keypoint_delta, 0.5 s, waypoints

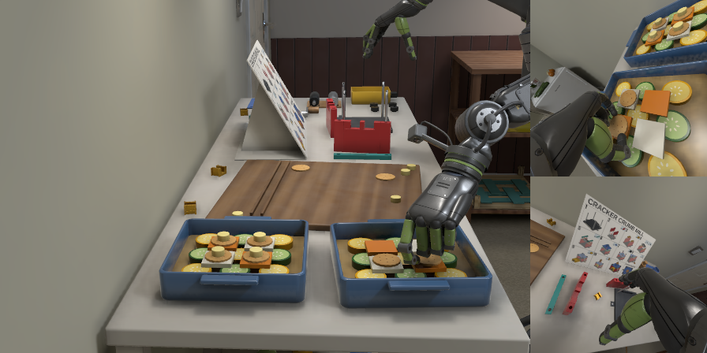R 303 250 1715, 0 100 0, -89 0 47, 96, tips 15 -12 123, 21 106 124, 4 106 125, -13 107 122, -28 104 102. L 232 451 946, -1 100 0, 72 1 69, 23, tips 17 -20 107, 17 -72 108, 6 -45 62, -10 -43 56, -22 -42 51. Base. Camera 1367, -1 31 95, 100 2 0

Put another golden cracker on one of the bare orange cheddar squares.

R500500500500500500500500500t500500500 L501481510504501505495501496t499504500i500495500m500502506r500501504l500501503
